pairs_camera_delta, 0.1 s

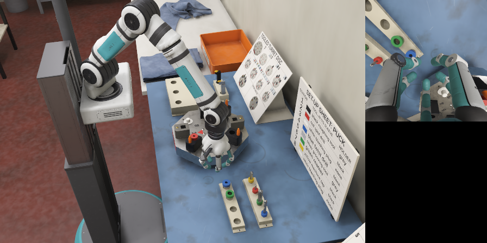R 129 161 1460, 6 76 65, -10 -64 76, 43, tips 0 -30 146, 28 -9 146, 17 24 146, -17 24 146, -28 -9 146. Base. Camera 1192, -6 -77 -64

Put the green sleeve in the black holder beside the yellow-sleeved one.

position x=+29 y=+51 z=-24 rotation rx=-0.6 ry=-2.2 rz=-2.1 grip=+1 thumb thumb_x=+0 thumb_y=+0 thumb_z=+0 index index_x=+0 index_y=+0 index_z=+0 middle middle_x=+0 middle_y=+0 middle_z=+0 ring ring_x=+0 ring_y=+0 ring_z=+0 little little_x=+0 little_y=+0 little_z=+0 | base forward=+0 left=+0 turn_left=+0.0
